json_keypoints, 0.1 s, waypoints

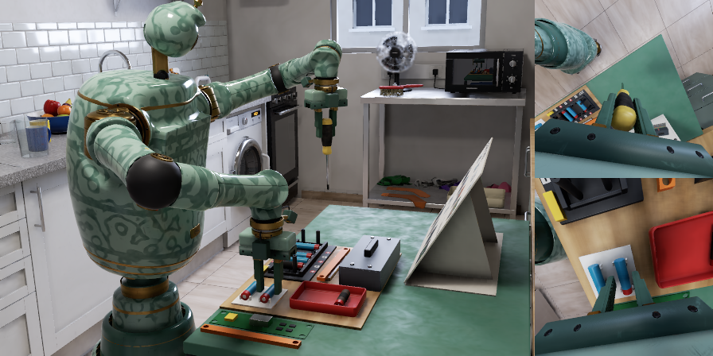R 412 -215 34, 0 1 -100, 99 -11 0, 29. L 430 310 274, -3 5 -100, 78 63 1, 29. Base. Camera 768 -1375 568, -28 93 -24, 96 28 -3
{"right": {"points": [411.8, -215.4, 154.3, 387.4, -212.0, 34.3, 436.2, -217.3, 34.3]}, "left": {"points": [434.0, 304.6, 393.8, 449.5, 325.5, 274.2, 411.4, 294.5, 273.9]}, "base": [0.0, 0.0, 0.000]}

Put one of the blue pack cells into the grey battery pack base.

{"right": {"points": [411.9, -215.2, 144.7, 387.4, -212.5, 24.7, 436.3, -217.2, 24.7]}, "left": {"points": [435.5, 304.2, 394.0, 445.6, 322.1, 274.2, 415.4, 297.5, 274.3]}, "base": [0.1, -0.1, 0.000]}
